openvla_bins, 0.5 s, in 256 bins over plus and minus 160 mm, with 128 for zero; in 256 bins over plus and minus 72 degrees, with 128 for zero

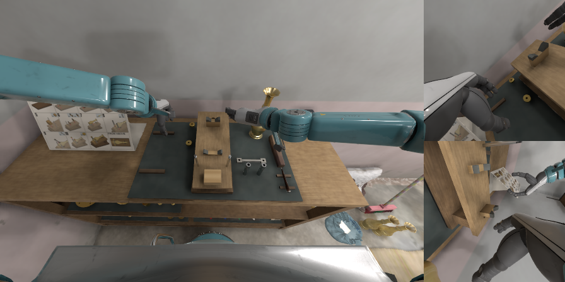R 124 -108 548, 12 -36 93, -99 -12 8, 96, tips 16 -12 123, 23 104 125, 6 106 125. L -166 -59 526, 0 61 79, -1 79 -61, 60, tips 15 -9 124, 24 -84 125, 6 -84 125. Base. Head 0 52. Camera 580, 0 -61 -79

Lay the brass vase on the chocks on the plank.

188 159 179 129 135 135 253 128 128 128 128 128 128 128 128 128 128 128 128 128 128 128 158 128 128 128 128 128 128 128 128 128 128 128 128 128 128
